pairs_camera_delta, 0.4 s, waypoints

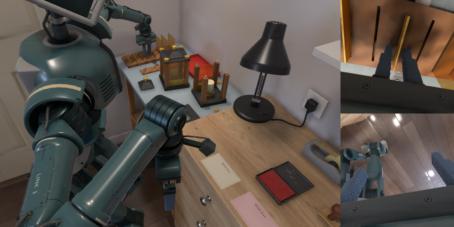R -9 159 605, 0 75 66, 13 66 -74, 110. L -140 -366 1576, 1 74 68, 89 -31 32, 18. Base. Camera 1597, 0 -75 -67

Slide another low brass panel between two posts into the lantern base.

R: position x=+0 y=+0 z=+0 | L: rotation rx=+0.0 ry=+0.0 rz=+0.0 grip=-18 | base forward=+0 left=+0 turn_left=+0.0
